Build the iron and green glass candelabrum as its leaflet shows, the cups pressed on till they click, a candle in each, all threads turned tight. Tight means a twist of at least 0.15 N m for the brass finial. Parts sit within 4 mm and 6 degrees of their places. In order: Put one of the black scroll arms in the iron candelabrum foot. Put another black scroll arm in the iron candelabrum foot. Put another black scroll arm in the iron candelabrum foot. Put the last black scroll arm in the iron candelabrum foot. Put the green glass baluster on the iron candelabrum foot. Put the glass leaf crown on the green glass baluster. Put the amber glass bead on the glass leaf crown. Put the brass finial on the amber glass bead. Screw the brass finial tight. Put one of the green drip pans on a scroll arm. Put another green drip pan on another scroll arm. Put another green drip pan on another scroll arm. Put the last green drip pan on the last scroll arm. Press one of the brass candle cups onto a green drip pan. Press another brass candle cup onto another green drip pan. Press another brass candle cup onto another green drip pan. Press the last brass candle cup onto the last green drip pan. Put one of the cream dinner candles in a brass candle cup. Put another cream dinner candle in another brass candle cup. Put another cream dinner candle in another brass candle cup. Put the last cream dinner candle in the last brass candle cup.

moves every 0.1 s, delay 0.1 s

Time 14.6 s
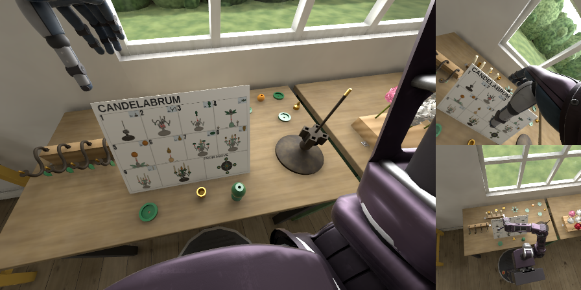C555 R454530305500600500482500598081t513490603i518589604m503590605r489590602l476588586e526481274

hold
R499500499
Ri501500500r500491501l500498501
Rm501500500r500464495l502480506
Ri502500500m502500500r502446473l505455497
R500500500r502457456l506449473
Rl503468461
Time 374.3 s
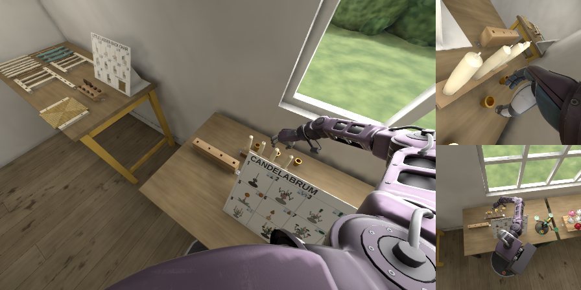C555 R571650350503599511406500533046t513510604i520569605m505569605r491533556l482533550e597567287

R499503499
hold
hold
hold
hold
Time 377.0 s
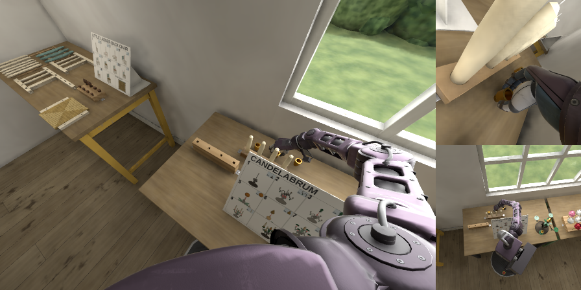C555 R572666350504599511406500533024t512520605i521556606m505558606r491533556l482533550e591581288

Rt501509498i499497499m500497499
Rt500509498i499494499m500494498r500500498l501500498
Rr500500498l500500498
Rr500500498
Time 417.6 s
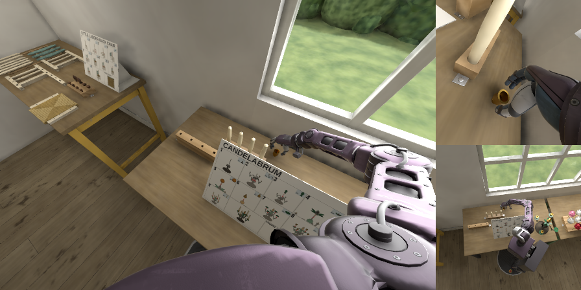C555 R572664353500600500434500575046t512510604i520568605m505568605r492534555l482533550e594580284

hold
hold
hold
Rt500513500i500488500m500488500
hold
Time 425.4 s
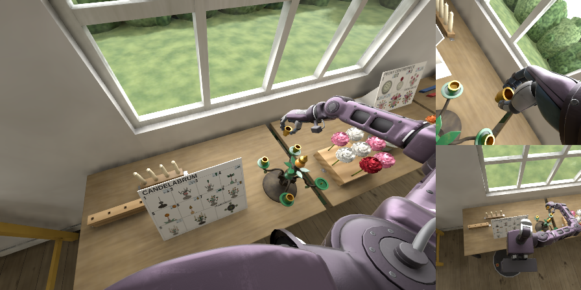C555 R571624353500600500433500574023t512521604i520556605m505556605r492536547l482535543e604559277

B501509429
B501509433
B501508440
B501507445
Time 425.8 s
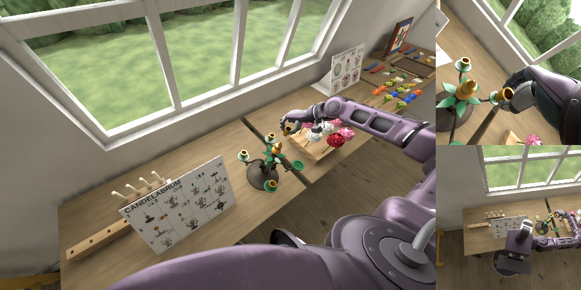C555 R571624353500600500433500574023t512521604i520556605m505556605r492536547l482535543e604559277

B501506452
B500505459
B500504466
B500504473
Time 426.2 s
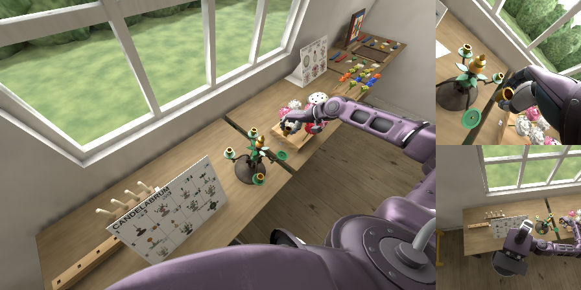C555 R571624353500600500433500574023t512521604i520556605m505556605r492536547l482535543e605559277

B501503481
B500502489
hold
hold
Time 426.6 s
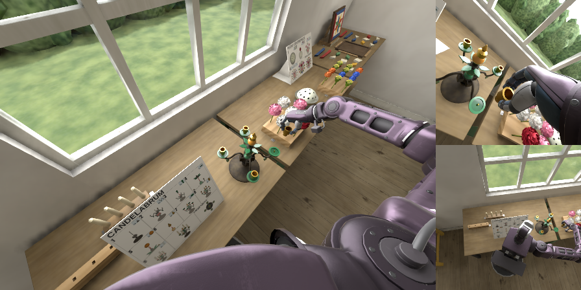C555 R571624353500600500433500574023t512521604i520556605m505556605r492536547l482535543e605559277

hold
R498509499500499500500
R496520498500498500500
R495535497500496500500
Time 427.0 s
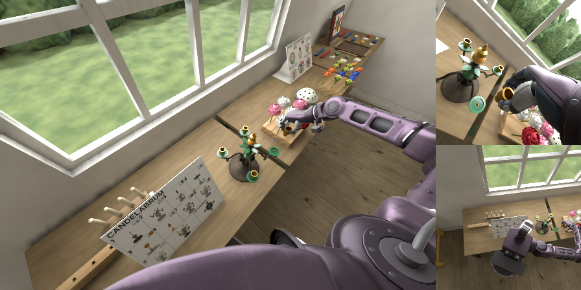C555 R571625353500600500433500574023t512521604i520556605m505556605r492536547l482535543e604560277

R495544497500495500500
R495545497500495500500
R496540498500496499500
R497529498500497499500
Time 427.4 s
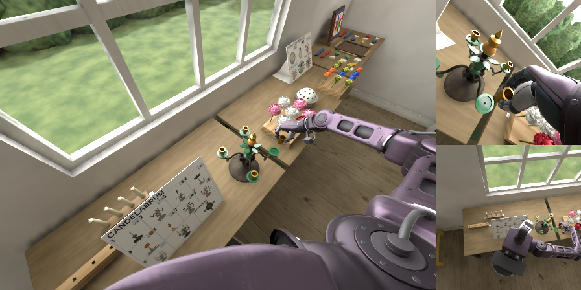C555 R569640353500600500428500570023t512521604i520556605m505556605r492536547l482535543e601566281

R498520498
R498509498
hold
hold
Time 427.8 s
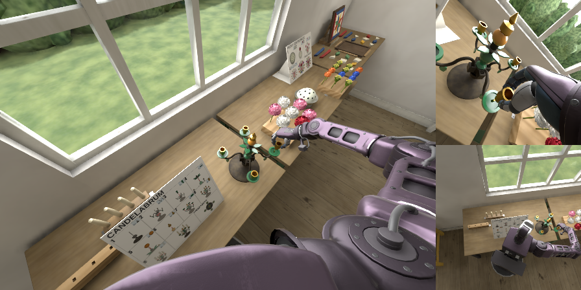C555 R569650352500600500427500568023t512521604i520556605m505556605r492536547l482535543e599571283

hold
R499499500
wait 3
R499500499
R499502499501500501500
R499504499
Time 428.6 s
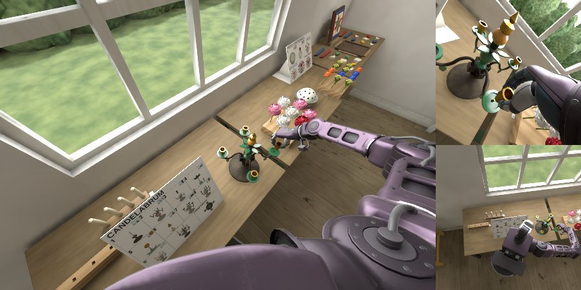C555 R569650352500600500427500568023t512521604i520556605m505556605r492536547l482535543e598571283

R499505500501500502500
R499505500
R499505500501500502500
R499506499
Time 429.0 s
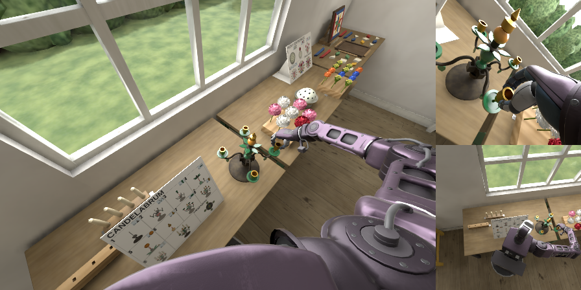C555 R569652353498600501427498568023t512521604i520556605m505556605r492536547l482535543e598573283

R499506499
R499505499
R499505499
R499505499
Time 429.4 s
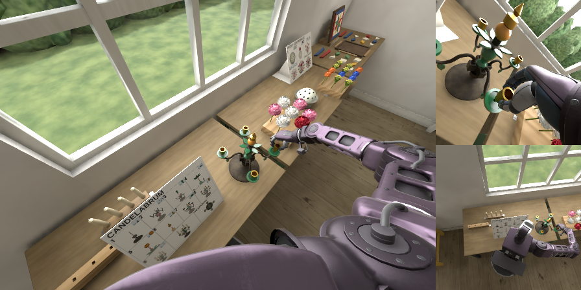C555 R569654353497600502427497568023t512521604i520556605m505556605r492536547l482535543e597575283

R499505499
R499505499
R498505499
R498505500
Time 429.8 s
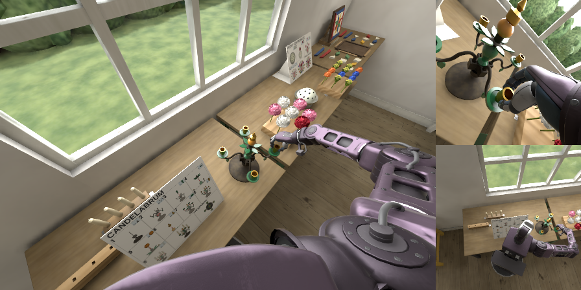C555 R569657353497600502427497568023t512521604i520556605m505556605r492536547l482535543e596577283

R498505500
R499504499
R499498499
R499498499t502512497m501496499
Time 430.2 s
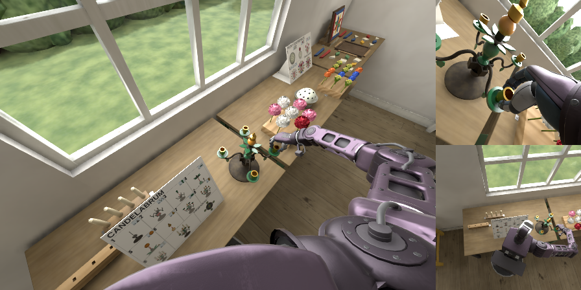C555 R569658353497600502427496568023t511521604i520556605m505556605r492536547l482535543e595578284

hold
hold
hold
hold
R499501499t502516496i499493499m500493498
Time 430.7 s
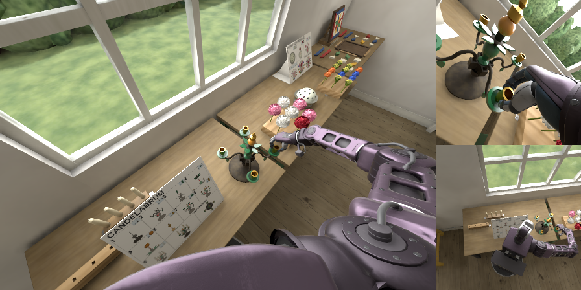C555 R569658353497600502427497568023t512521604i520556605m506557605r492536547l482535543e596578284

R499503499t503526490i498488496m499488495r500499501l500500501
R498505499t505535484i498483494m499484493
R498506499i498483494m499484493
R498507499t505535484i498482494m499483493r500501499l500500499
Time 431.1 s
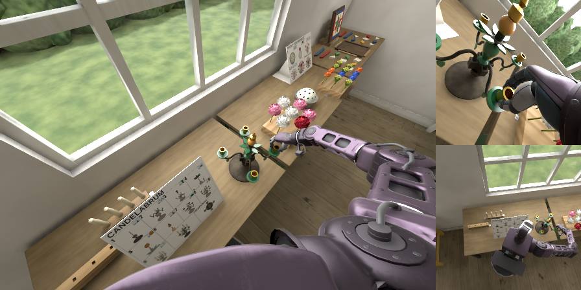C555 R569658353497600502427496568021t512522604i519555605m505556605r492536548l482535543e595578284

R498509499
R498510499
R498510499
hold
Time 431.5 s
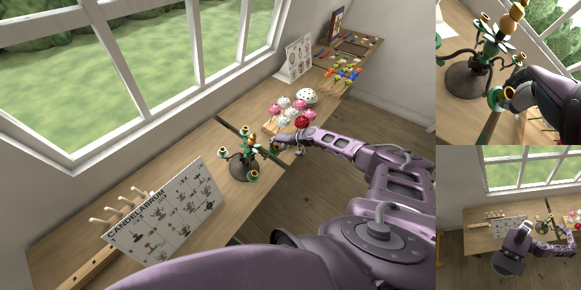C555 R569659354497600502427496568020t512523604i520555605m504556605r492536547l481535543e595579285

R497508499
hold
hold
R498501499t504527489i497487495m500487495
R498496499t501510498i499496499m500495499
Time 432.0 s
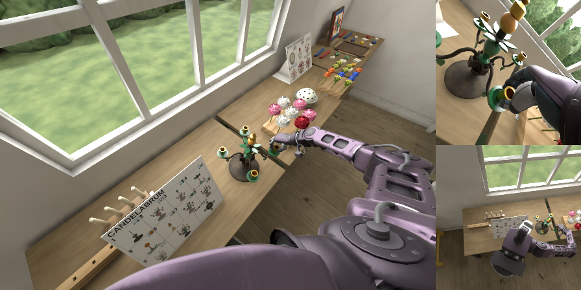C555 R569659354497600502427496568020t511522604i520554605m504556604r492536547l481535542e595580285

R498495499t500499500i500501500m500501500
Rt500497500i501503500m500503500
Rt500496500i500505500m500505500
R499497499t501491500i500510500m501511500r500498502l500499503
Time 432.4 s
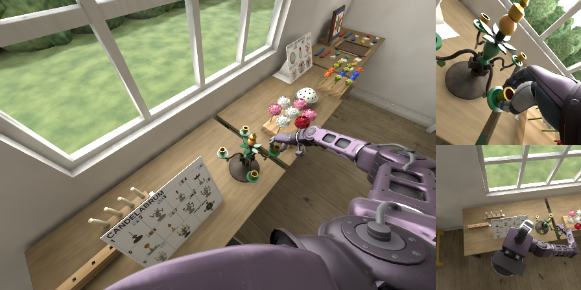C555 R569658353497600502427497568026t511519604i521557605m504558605r492536547l481535542e596578283

R499490499t501493500i500508500m501507500r500499503
R499483499t501496500r500498506l501498505
R499480499r500499504l500500503
R499482499500500501500l500500502
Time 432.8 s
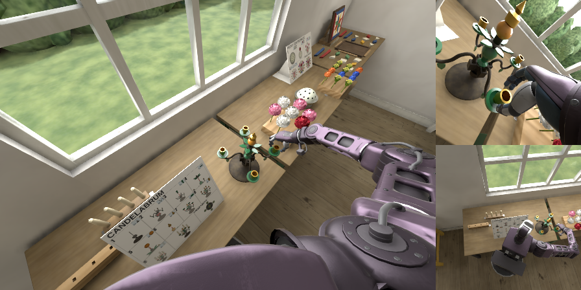C555 R569654353497600502427497568041t512512604i521566605m505566605r492534551l482533547e597576283

R499489499i499500500r500500502l500500501
Rl501500501
Rr500500502
Rl500500501
Rr500500501
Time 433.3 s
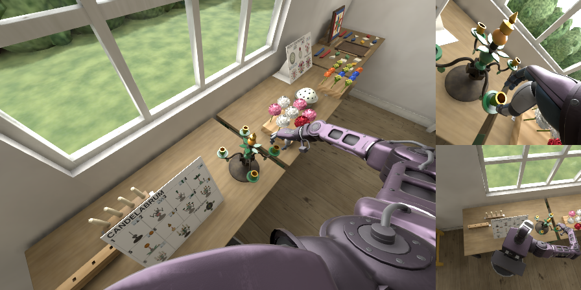C555 R569651353496600502427496568041t512512604i520566605m505566605r492534554l482534548e598574282

R498495501t500504500i500499500m500499500l500499501
R497486502t501510499i500496500m500496500r500500499l501500500
R495474506500502499500t500504500i500498500m500499500r500500501l501500501
R493463509500503499500t500498500i501500500
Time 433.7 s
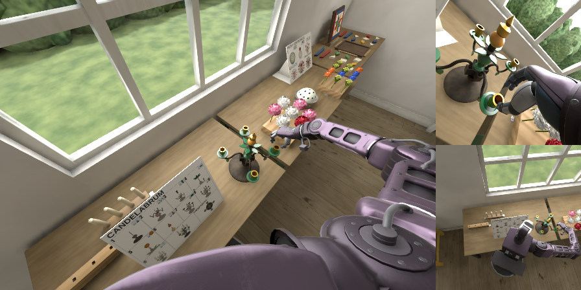C555 R569647353496600502427496568033t513518604i520563605m505564605r492534555l482533549e599573282

R492459511500503500500i500502500r500500501
R492461511500503500500i500501500
R493469510e501485503
R494477508500502500500e499490506
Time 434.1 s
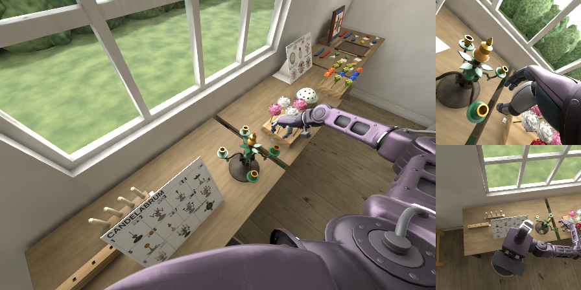C555 R566633358497600502430497571038t512514604i520565605m505565605r492534556l482533550e600567282

R495486505
R496494502
R498498500
hold
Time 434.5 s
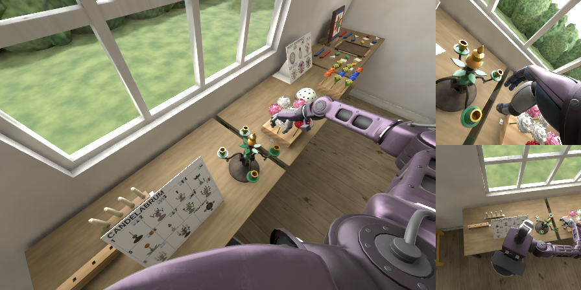C555 R565629360497600502430497572038t512514604i520565605m505565605r492534556l482533550e600564283

hold
B500500502
B500500507
B500500516
B500500525
B500500533
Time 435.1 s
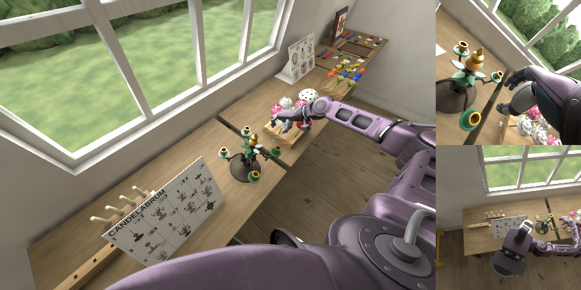C555 R565629360497600502430496572038t512514604i520565605m505565605r492534556l482533550e600564284

B500500541
B500501549
B500501556
B500500561
